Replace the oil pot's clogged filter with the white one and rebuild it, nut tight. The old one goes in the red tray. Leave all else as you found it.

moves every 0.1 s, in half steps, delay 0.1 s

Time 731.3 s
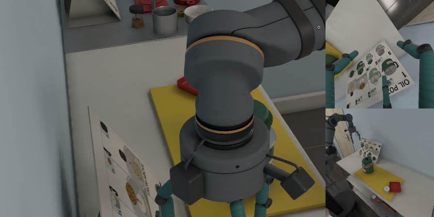C534 R515640370500600500522500402128e569566391

hold
B500496498
B500487492
B499474485
B499462477
B501451471
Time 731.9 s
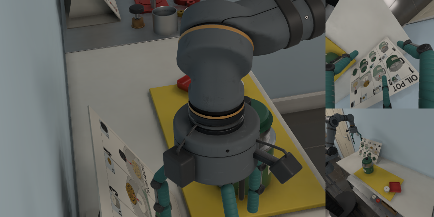C534 R511640384500600500518500402128e566566404

B502443466
B502438464
B504437462
B507438463
B508442465
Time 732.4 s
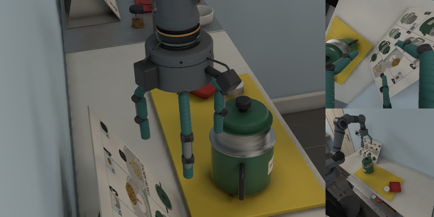C534 R501640437500600499504499400128e558565449

B508448469
B508457473
B507468480
B504481488
B501493496
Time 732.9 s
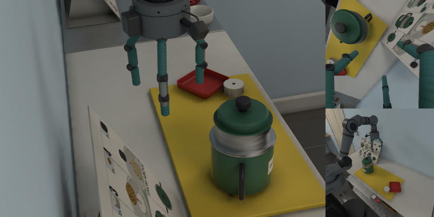C534 R495640471500600499495499400128e553566477

hold
hold
hold
hold
hold
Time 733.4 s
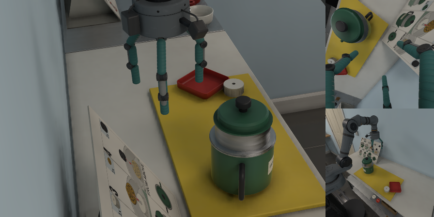C534 R495640470500600499495500400128e554566477

hold
hold
hold
R501500501500502500460
R514500502500514500460
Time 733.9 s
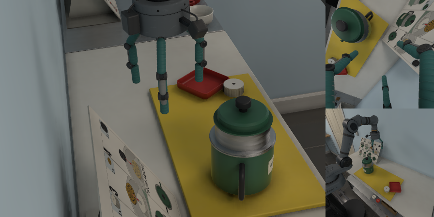C534 R495640470500600500495500400128e554566477

R531500502501528501460
R557498503501534501460
R582496505500536500460
R595496509500534500460
R599496510499534499460
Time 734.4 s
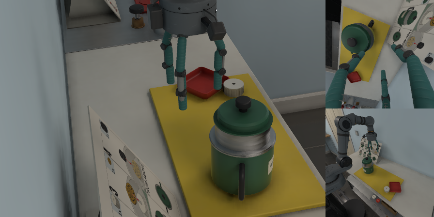C534 R512640472499600500466500406085e571559478

R598498509500536497463
R591500508500536497500
R568500506500534497500
R543500504500532497500
R520500502501520496500
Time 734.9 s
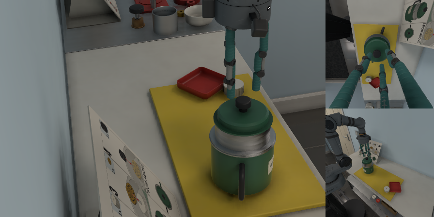C534 R533640474499600500438499422048e591556479

hold
hold
R500510503
R500522506500500500500
R499536504
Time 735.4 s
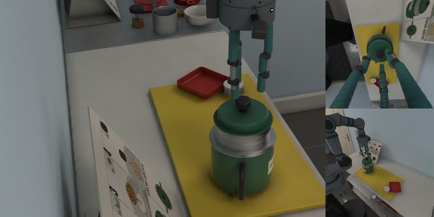C534 R533641474500600500435500424048e591556479

R499544504
R500540500
R500526500
R500512500
hold
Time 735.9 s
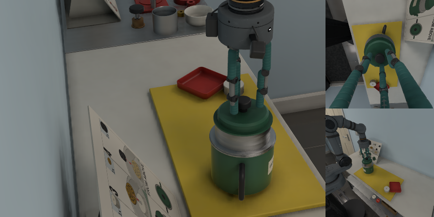C534 R533650475500600500435501424048e588556478

R500500500
R500500500500500500472
hold
hold
hold
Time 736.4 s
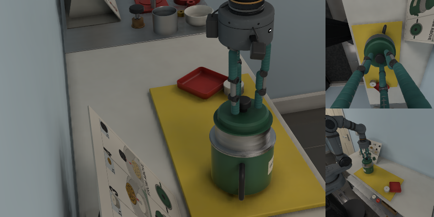C534 R533650475500600500435500424033e588556478

hold
hold
hold
hold
hold
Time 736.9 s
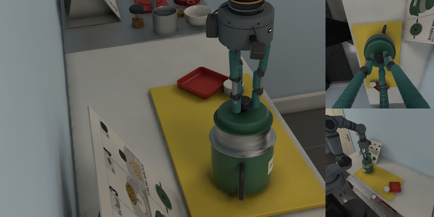C534 R533650475500600500435500424030e588556478

hold
R500484500
R500466500
R501446501
R503434506
R508438527
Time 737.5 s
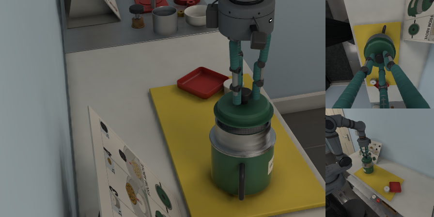C534 R533642475500600500435500424030e591556479

R513452553
R523472581
R529490598
R531510602
R529528598
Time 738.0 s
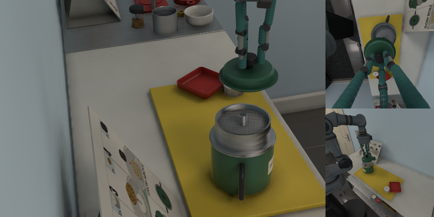C534 R538633491500600500435499424030e596557485

R528546591
R526560581
R521574569
R516584556
R512594541
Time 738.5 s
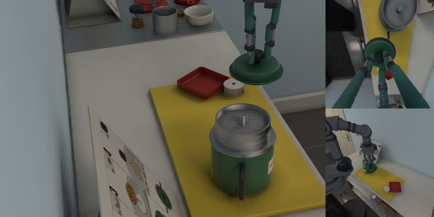C534 R545649516500600499435500424030e594556494

R508600527
R506602514
R503602506
R500596500
R497584497
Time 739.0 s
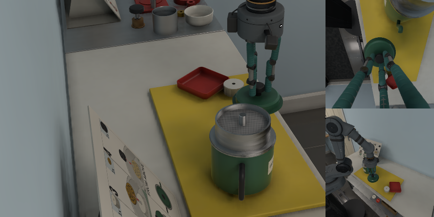C534 R547677521501600500435500424030e577559504

R497560497e440520518
R500534497e459516497
R501514496e480508489
Re491504492
hold
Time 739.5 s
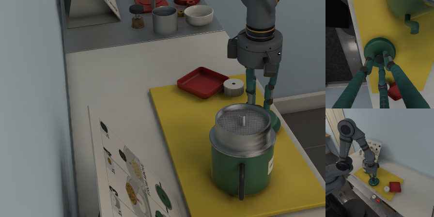C534 R547688521500600500435500424030e569562506

hold
R501504499499500499517
hold
hold
hold
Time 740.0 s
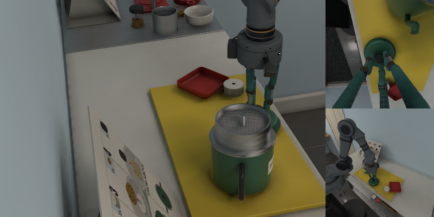C534 R547688521500600500435500424030e568562506

hold
hold
hold
hold
R499500499
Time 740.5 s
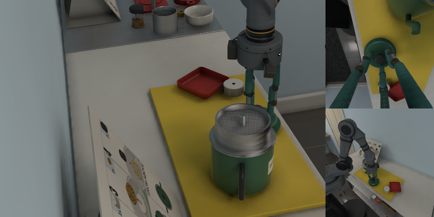C534 R547688521500600500435500424048e568562506

hold
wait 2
R500486500
R500468500
R500442497
R498422490500502500484
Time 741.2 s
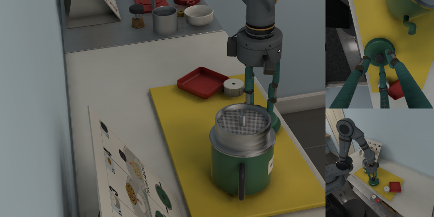C534 R547685521500600500435500424048e571560504

R493412478500514500500
R489412465500528500500
R484420447501534499500
R479432431500536497500
R476448417499536499500
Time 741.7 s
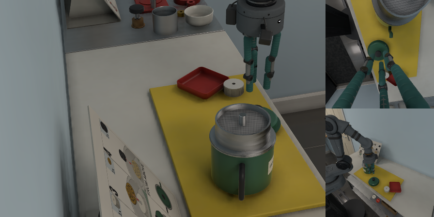C534 R545663514499600501424500436032e587556488

R472460412499536499500
R472470406499536499500
R471480405499536499500
R472490406499534501500
R474496413499534501500
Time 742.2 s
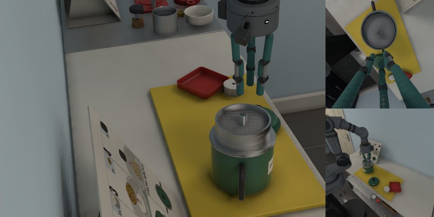C534 R537652487501600501405501467032e589556473

R480500436499534501500
R488502459499532501500
R495502482497522500500
hold
hold
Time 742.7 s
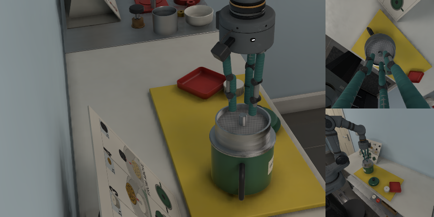C534 R533652475500600500400500492032e587556468

R499516501
R497532500
R497538500
R497534500
R501522501
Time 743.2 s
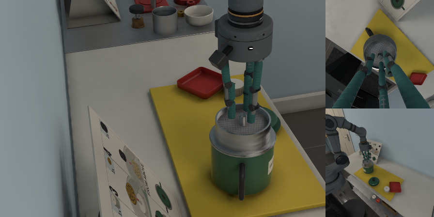C534 R533659475501600500400501492032e583557468

hold
hold
R499498499501500501475
hold
R500500500
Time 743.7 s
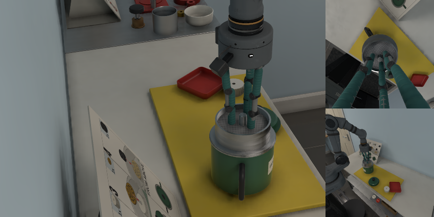C534 R533660475500600500400500492030e583557468

hold
hold
hold
hold
hold
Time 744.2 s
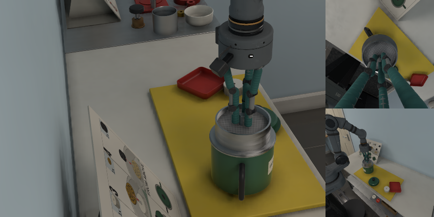C534 R533660475500600500400500492015e583557468

hold
hold
R500484500
R500464500
R500442500
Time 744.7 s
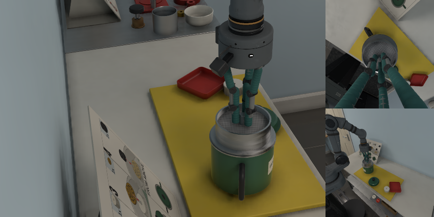C534 R533659475500600500400500492015e584556468

R500432503
R491442513
R481460529
R464474554
R451480577
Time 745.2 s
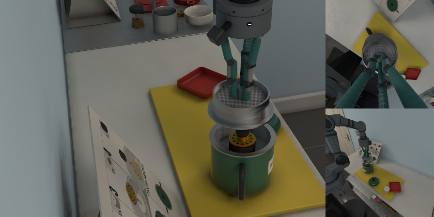C534 R530644479500600500400500492015e585556471

R443496589
R444516590
R449544581
R456566568
R465584552
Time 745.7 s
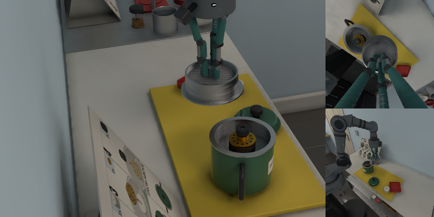C534 R516649501501600499400501492015e567560484

R476596538
R487604520
R493606510
R497598503
R500588500
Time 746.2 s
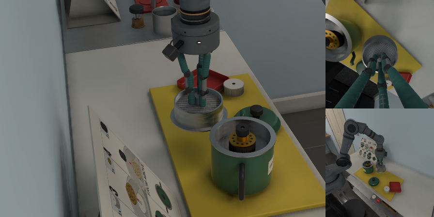C534 R511673509501600500400501492015e555566491

R503562497
R503536497
R501514496
R500504497
hold
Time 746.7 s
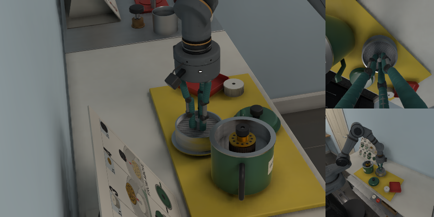C534 R511687509500600500400500492015e549571493

hold
R500504497500500500517
hold
R500504497
hold
hold
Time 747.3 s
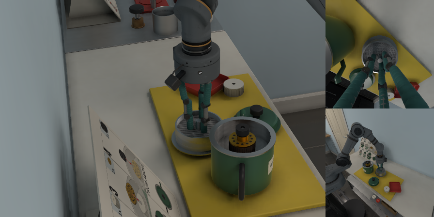C534 R511688509500600500400500492029e548571493

hold
R500500500
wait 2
R500486500
R500470500
R503446497
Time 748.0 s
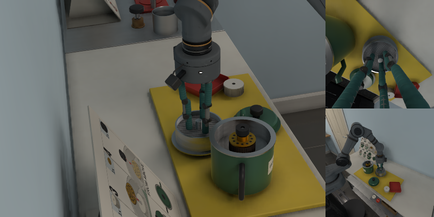C534 R511685509500600500400500492032e550569492

R505426491500502500510
R516418474499514499500
R528424458499526499500
R539438440499534499500
R547454429500536497500
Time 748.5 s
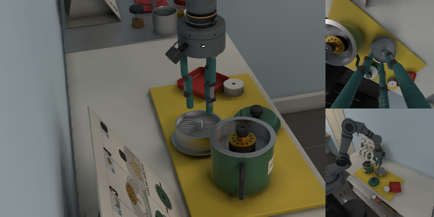C534 R514668504499600500400499502042e561563486

R552468420500536497500
R552480417500536497500
R552490420499536499500
R548496427499534499500
R536500446500534497500
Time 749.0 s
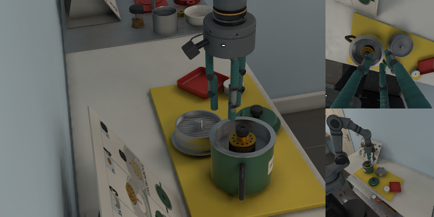C534 R527660483499600500406499534042e578557470

R521502465500532497500
R509504484499520499500
R503502494
hold
hold
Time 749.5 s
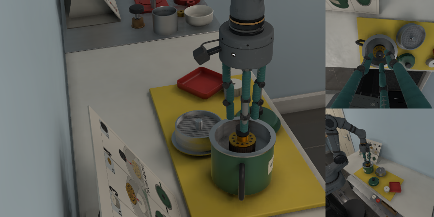C534 R533660475500600500416500554042e583557465

R500512500
R497526500
R497532500
R500530500
R500518500
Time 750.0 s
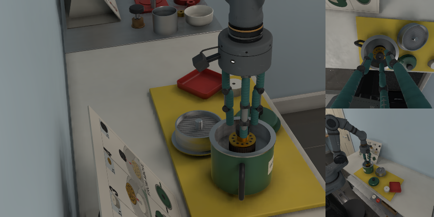C534 R532665475500600500416500554042e579557465

hold
R500500500
R500500500500500500474
hold
hold
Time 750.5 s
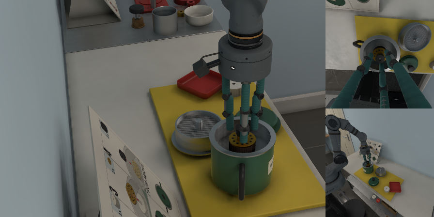C534 R533667475500600500416500554038e578557466

hold
hold
hold
hold
hold
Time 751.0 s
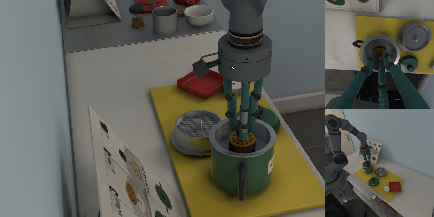C534 R533667475500600500416500554028e578557466

hold
hold
R499500499500456500500
R499500499500410500500
R499500499500392500500
R499498499500392500500
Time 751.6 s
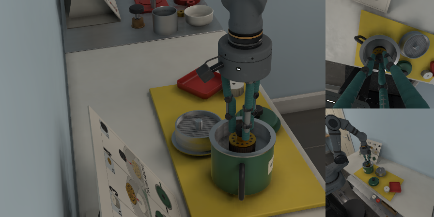C534 R533667475500600500401500514027e578557467

R499498499500392500500
R499498499500392500500
R499498499500392500500
R499498499500390500500
R499498499500390500500
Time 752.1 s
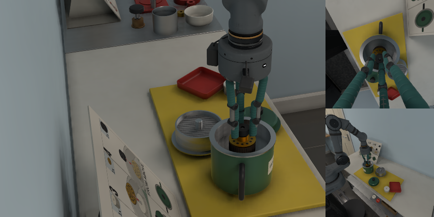C534 R533667475500600500428500431027e579557471

R499498499500390500500
R499498499500392500500
R497498497500392500500
R497498497500392500500
R497498497500392500500
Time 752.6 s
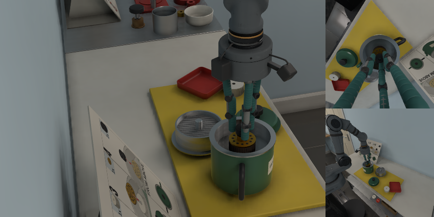C534 R533667475500600500531500405027e579557478

R497498497500392500500
R497498497500390500500
R497498497500390500500
R497498497500392500500
R497498497501392501500
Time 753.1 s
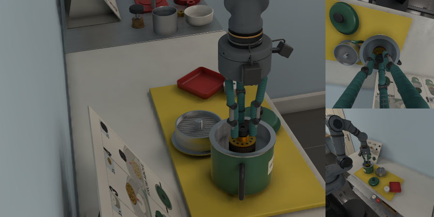C534 R533667475500600500597500477027e578557483

R497498497501392501500
R497498497500392500500
R497498497500398500500
R497498497500436500500
hold
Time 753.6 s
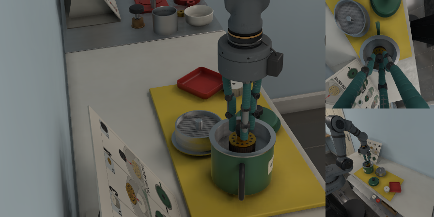C534 R533667475501600500575500566027e578557486

hold
R497498497499500501500
hold
hold
R497498497500502500510
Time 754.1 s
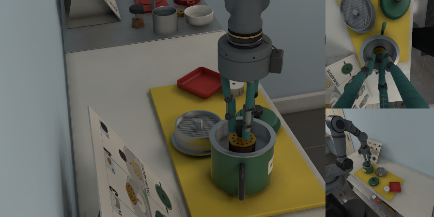C534 R533667475501600500572500569027e578557487

R497498497500504500500
R497500497499510501500
R500500500499522501500
R500500503500556500500
R499500501500588500500
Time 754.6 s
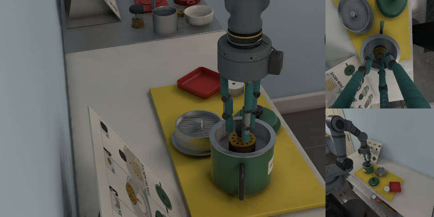C534 R533667475500600500581500559037e578557486

R499500499500604500500
R501500499500606500500
R503500500500606500500
R501500501500606500500
R500500500500606500500
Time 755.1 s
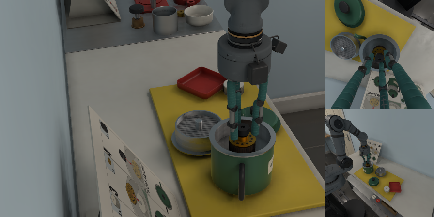C534 R533667475500600500591500458037e579557482

R500500500500606500500e502500474
R500500500500606500500
R501500499500606500500
R500500500501606499500
R500500500501606499500
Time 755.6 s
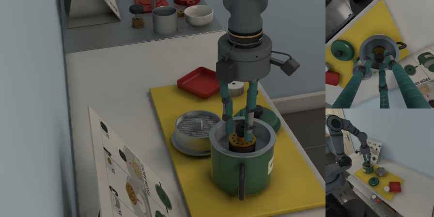C534 R533667475500600499524499403037e579557477

R500500500500604500500
R500500500501604501500
R501500501501606501500
R500500500500606500500
R500500500500606500500
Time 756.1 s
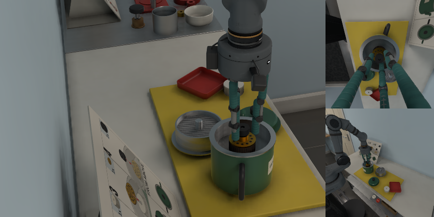C534 R533667475500600499425500434037e579557471

R500500500500606500500
R500500500501604501500
R500500500501604501500
R500500500500606500500
R500500500500606500500
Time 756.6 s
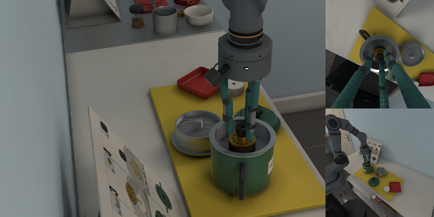C534 R533667475500600500401500516037e579557468

R500500500501606499500
R500500500501606499500
R501500499500604500500
R503500500501598501479
R501500501501564501500
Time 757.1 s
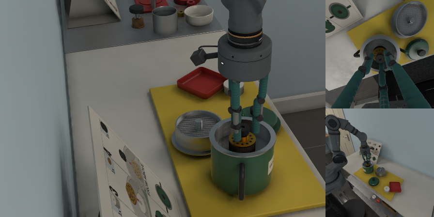C534 R533667475500600499459501591037e578558464

hold
hold
R500500500501488499500
R500500500501450499500
R500500500500412500500
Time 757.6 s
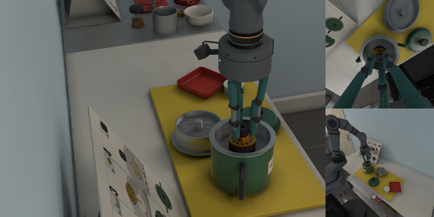C534 R533667475500600500469500595027e578558463

R500500500500396500500
R500500500500394500500
R500500500500394500500
R499500499500392500500
R499498499501392499500
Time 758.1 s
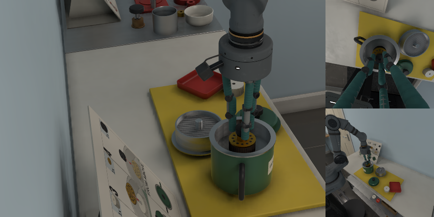C534 R533667475500600500402500519027e579557467

R499498499501392499500
R499498499500392500500
R499498499500394500500
R499498499500394500500
R499498499500392500500
